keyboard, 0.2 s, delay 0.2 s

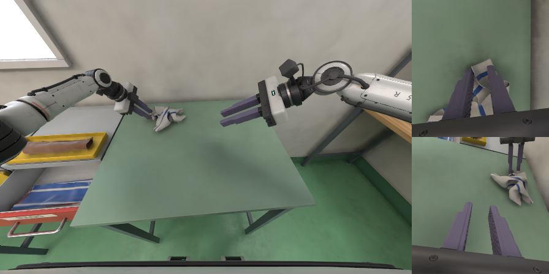R 62 287 341, -80 58 19, 9 -19 98, 29. L -290 442 554, 29 88 38, 3 -41 91, 24. Base. Head 0 48. Camera 1315, 0 74 67, 100 0 0

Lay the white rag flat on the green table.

L> x5
